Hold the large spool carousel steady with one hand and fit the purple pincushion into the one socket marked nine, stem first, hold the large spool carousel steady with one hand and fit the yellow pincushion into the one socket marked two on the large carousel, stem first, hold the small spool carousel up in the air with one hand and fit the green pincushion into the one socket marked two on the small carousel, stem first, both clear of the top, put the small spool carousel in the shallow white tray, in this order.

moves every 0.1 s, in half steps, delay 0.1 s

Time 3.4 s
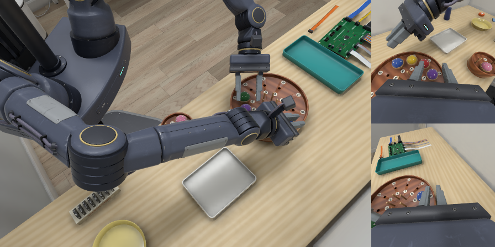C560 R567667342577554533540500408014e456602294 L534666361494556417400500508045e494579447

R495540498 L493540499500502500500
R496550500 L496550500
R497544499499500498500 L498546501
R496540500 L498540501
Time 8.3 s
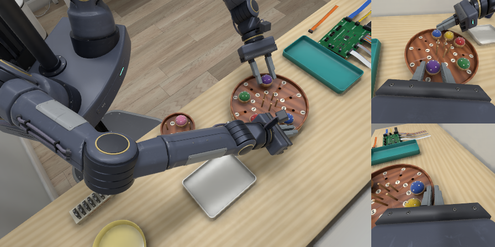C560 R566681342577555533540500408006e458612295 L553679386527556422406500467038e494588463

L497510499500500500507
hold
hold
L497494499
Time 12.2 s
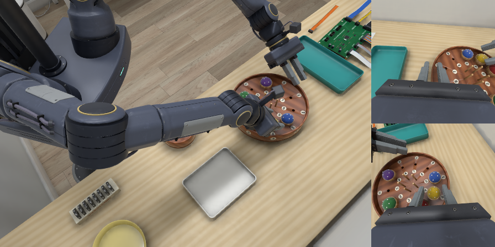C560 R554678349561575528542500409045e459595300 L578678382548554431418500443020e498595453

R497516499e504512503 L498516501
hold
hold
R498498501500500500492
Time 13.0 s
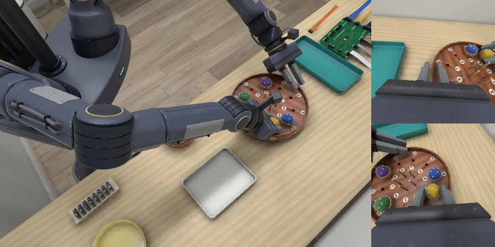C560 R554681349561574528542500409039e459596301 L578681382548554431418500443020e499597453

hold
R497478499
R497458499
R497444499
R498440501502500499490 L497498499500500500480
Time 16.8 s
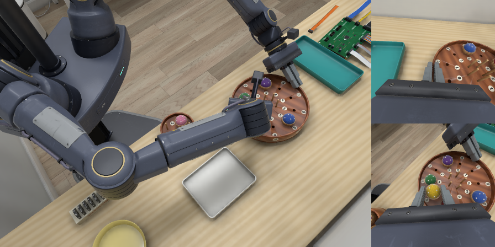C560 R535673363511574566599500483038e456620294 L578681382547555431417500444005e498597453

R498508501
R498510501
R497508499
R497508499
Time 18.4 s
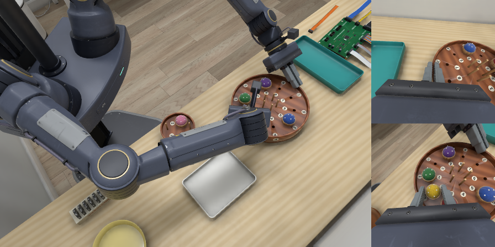C560 R535681363511574566599500483045e456624295 L578681382547555431417500444005e498597452

R497494499
R499478498
R498458501 L499498498500498500515
R497436504
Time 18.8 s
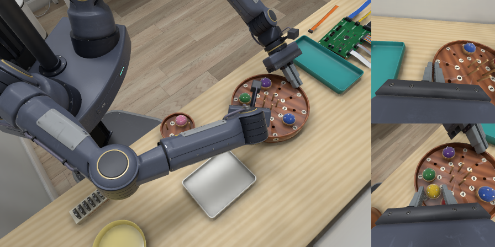C560 R535678363511574566599500483045e456622294 L578681382547555431417500444005e499597452

R498428505504502498500
R498444522512504498500
R496470536522508495500 L500494500
R496484543527510495500 L498476501
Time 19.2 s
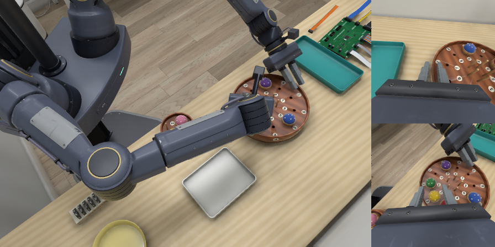C560 R535666366514570570598500481045e455619292 L578681382547555431418500443020e499597452

R497490540528510494500 L496450500
R497500529522508495500 L492426502502502499500
R497508520513506495500 L484416504502506499500
L457436509500518500500
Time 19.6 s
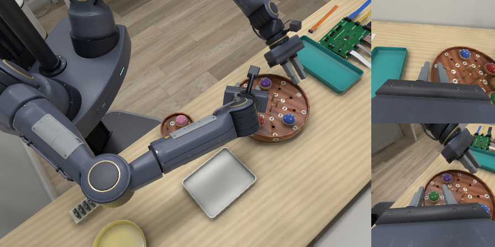C560 R535665373521556580597500474045e452627290 L577669382547555431417500444020e495585452

R497500504502500499500 L432468516503528501500
R498500501 L424482520503532501500
L425486517503532501500
L443496512501524502500
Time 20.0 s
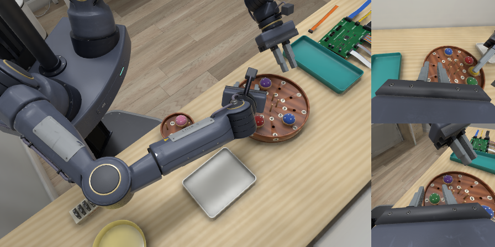C560 R534666374522554581597500474045e452628290 L564661386532556424408501461020e491576457

L464506508501516502500
L482508505500510500500
L494502501500504500500
L497498499
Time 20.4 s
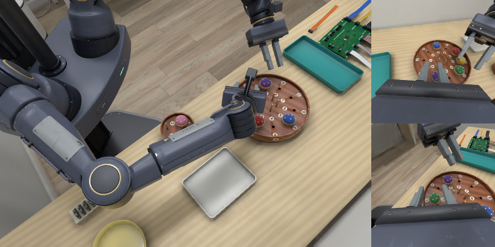C560 R534666374522554581597500474045e452628290 L557662387524557421404501471020e490576458

hold
R497500499
R497520499e502504504
R497540499e505516509
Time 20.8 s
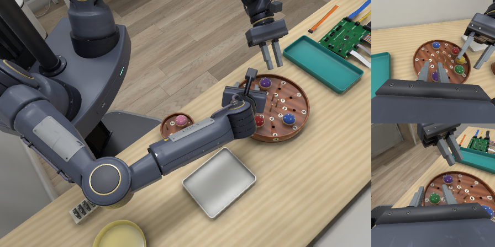C560 R534668374522554581597500474045e452628290 L557662387524557421404500471020e490576458

R498546501e501528511
R500546500e499532512
R497540499
R497530499
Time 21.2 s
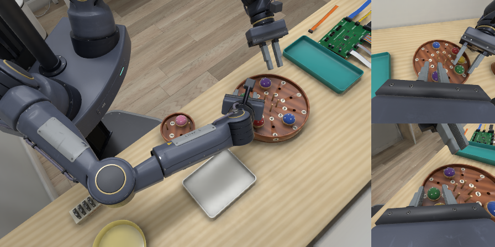C560 R534678374522554581597500474045e452634292 L557662387524557421404500471020e490576458

R497516499
hold
hold
R500498500500500500491
hold
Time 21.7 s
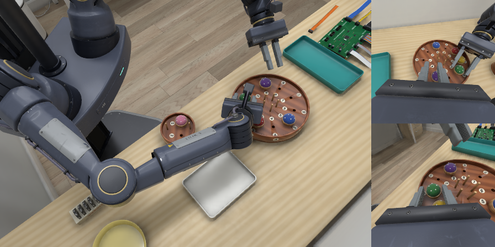C560 R534680374522554581597500474045e452635293 L557662387524557421404500471020e490576458

hold
hold
hold
hold
R497478499
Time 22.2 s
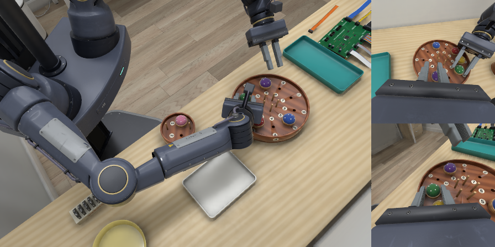C560 R535680374522554581597500474039e452635293 L557662387524557421404500471020e490576458

R497460499
R497448499
R496444502500500500490 L493498499
R498428501500500500490 L475500491500502500500
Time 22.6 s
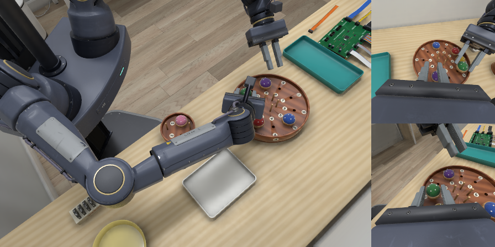C560 R535670374522554581596500474039e452630291 L557662387524557421404500471020e490576458

R496414500500500500490 L452500482500504500500
R486404491500498500500 L427500473502508499500
R474406480 L407500466502510499500
R453430462500496500500 L396502462500510500500e487490523
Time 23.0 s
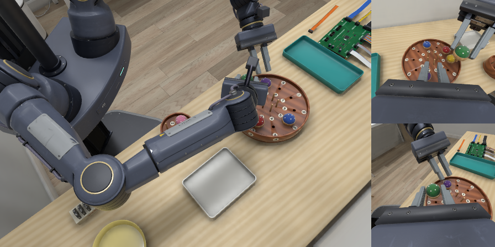C560 R532651372521555581597500474038e451618287 L543663381520557420403501476020e487572461

R432456448500494500500 L397502464500512500500e490496524
R422478439500492500500 L397502464501512502500e492498520
R417490433500492500500 L396502462503512501500
R415496434503492501500 L396502462500510500500
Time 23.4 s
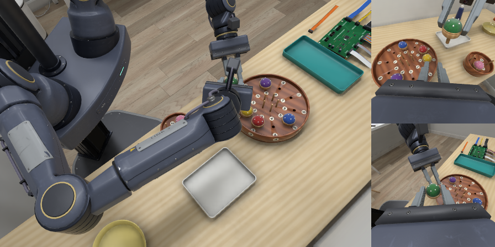C560 R516645360518555581598500479038e437615274 L520663373513558420401501484020e485572466

R416496436503492501500 L396502462500510500500
R415496434500490500500 L394504463501512502500
R415496434500490500500 L393504461501512502500
R418498435500492500500 L396504462500512500500
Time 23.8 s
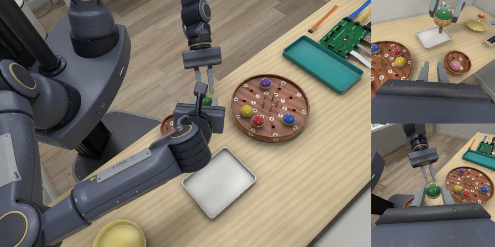C560 R498644345513554583599500484038e419616264 L498664365506558419400500492020e487582474

R419496437500492500500 L398502466500512500500
R421496440501492502500e423496480 L403502467500510500500
R426498442501492502500e430492483 L411502468500508500500
R443498456500494500500e442496490 L435508476500506500500
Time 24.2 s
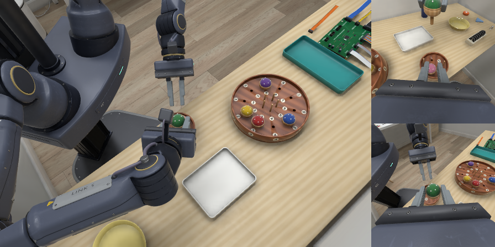C560 R482643332509554583599500489038e402615259 L477665358501558419400501500020e491606478

R458498468500496500500 L454514486501506502500
R479496486 L479508495
R494500497500498500500
R498498501
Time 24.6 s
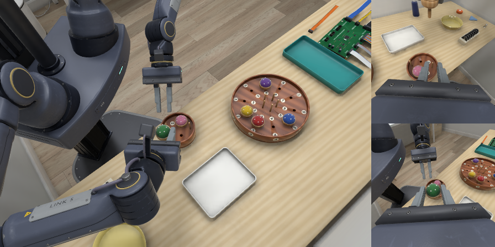C560 R476643327507554584600500491038e396615258 L471667355498559419400500502020e492612476

hold
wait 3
R499500503 L499500503
hold
hold
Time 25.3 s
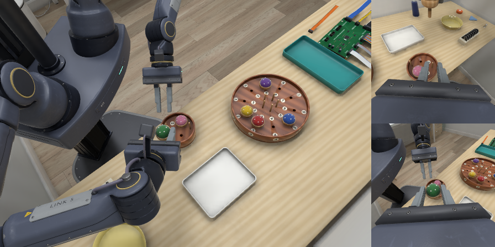C560 R476643328507554584600500492038e396615258 L472667356498559419400500502020e492612476

hold
L499516489
L498534479
L499538476
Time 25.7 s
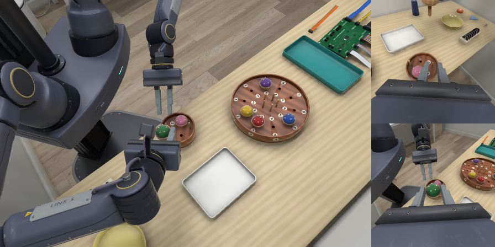C560 R476643328507554584600500492038e396615258 L472671353498559419400500502020e493617474

L498532479
L499526480
L500522482501500497500
L497512490
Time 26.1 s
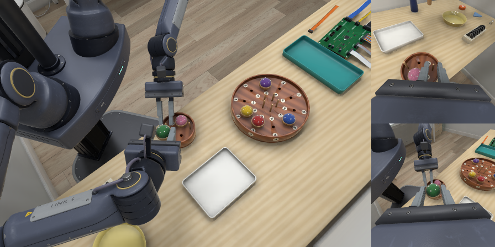C560 R476643328507554584600500492038e396615258 L472677348498559419400500502020e494625469

L499502498500500500500
hold
L498498501500500500480
hold
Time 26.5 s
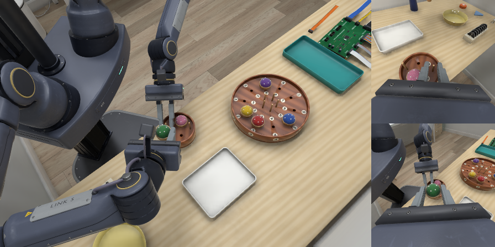C560 R476643328507554584600500492038e396615258 L472678348498559419400500502020e494625468

hold
hold
hold
hold
